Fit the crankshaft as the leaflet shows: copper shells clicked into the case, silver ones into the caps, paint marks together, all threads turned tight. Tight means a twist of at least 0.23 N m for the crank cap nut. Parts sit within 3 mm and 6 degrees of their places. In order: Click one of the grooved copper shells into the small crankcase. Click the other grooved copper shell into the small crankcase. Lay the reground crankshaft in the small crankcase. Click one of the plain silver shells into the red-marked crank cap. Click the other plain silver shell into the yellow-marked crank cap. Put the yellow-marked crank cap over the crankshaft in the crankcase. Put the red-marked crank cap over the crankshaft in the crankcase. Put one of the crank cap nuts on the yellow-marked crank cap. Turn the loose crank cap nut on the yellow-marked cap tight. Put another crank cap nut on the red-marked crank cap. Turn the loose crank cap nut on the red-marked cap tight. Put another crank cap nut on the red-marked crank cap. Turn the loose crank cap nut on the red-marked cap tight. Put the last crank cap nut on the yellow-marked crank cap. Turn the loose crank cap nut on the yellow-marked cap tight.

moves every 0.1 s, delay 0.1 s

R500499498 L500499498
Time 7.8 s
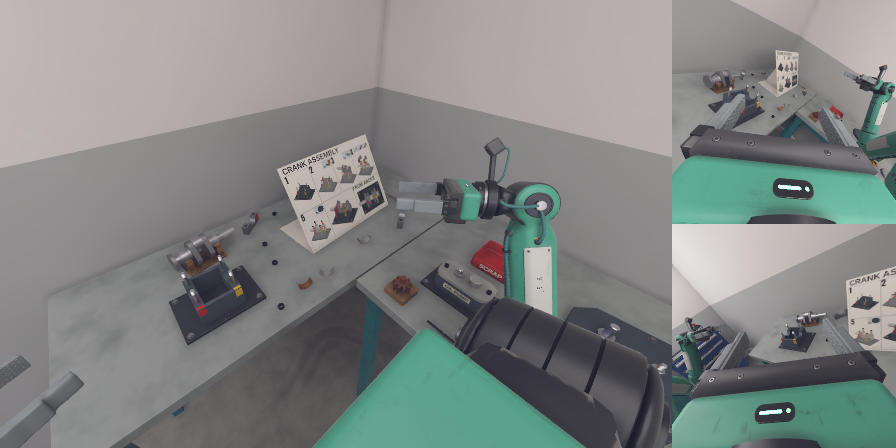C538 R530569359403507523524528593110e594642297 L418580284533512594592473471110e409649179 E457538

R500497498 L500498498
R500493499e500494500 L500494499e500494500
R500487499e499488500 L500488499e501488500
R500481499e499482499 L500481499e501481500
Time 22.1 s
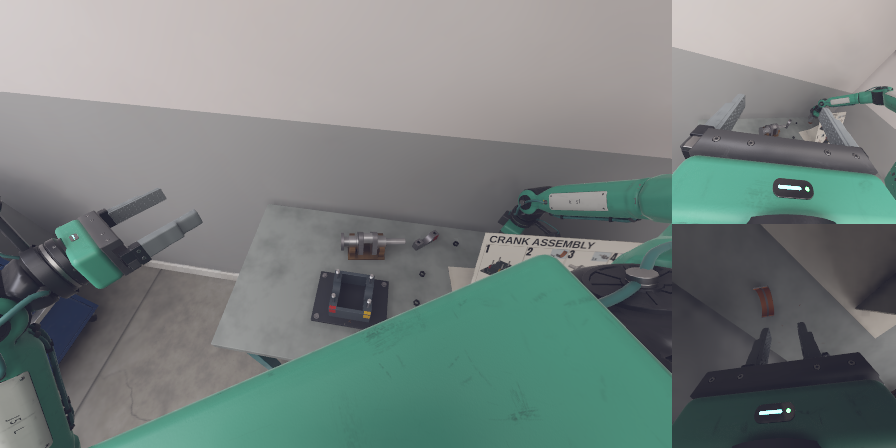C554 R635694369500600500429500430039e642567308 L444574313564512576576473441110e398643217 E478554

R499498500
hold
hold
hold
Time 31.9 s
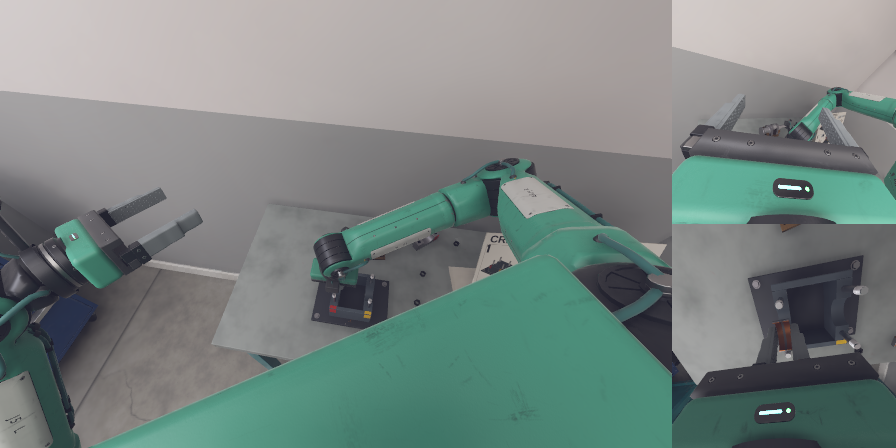C554 R501678324501599510599500486019e587598342 L445574313564512576576473441110e399643218 E478554

R501519500500501500500
R500519499
R500516499
R500511499
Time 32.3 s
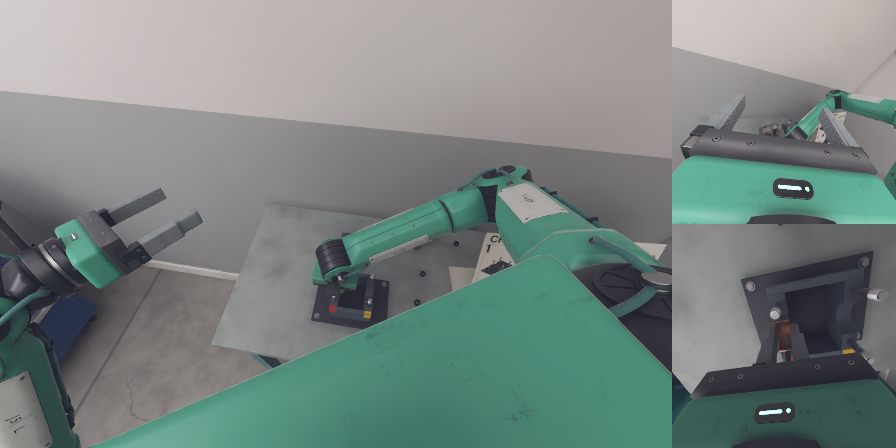C554 R501686324502600510599500484019e586601340 L445574313564512576576473441110e399643218 E478554

R501507499
R501504499
hold
hold
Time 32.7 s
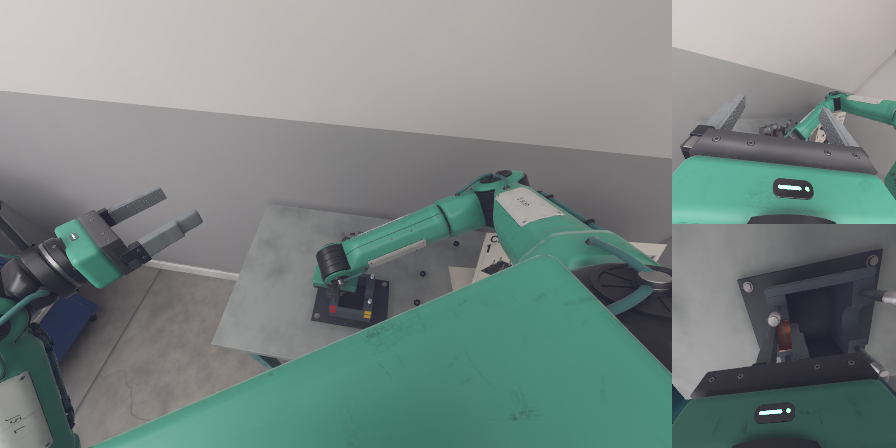C554 R501689324501600510599500484019e586603340 L445574313564512576576473441110e399643218 E478554

R500499499
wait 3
R501499499500500500510
R501499499500500500507
hold
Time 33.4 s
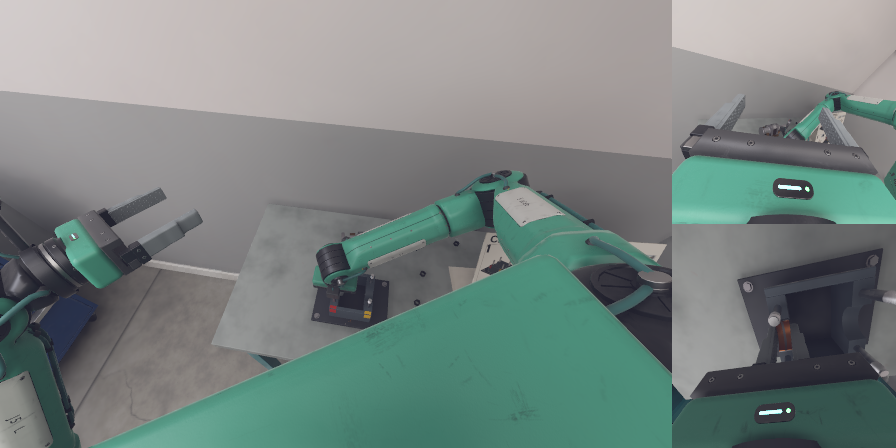C554 R501689324502600510599500484028e586603340 L445574313564512576576473441110e399643218 E478554

hold
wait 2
R501497500
R501495500
R501494500
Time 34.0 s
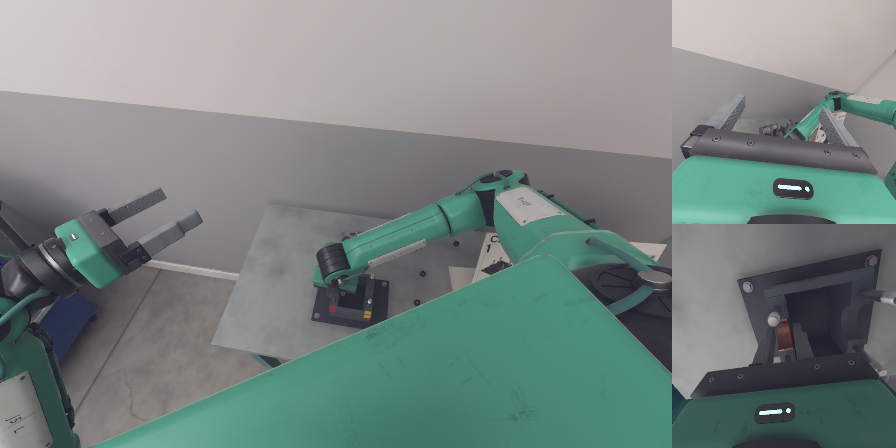C554 R501689325502600510599500484026e586603340 L445574313564512576576473441110e399643218 E478554

hold
hold
hold
R500500499500500500487
hold
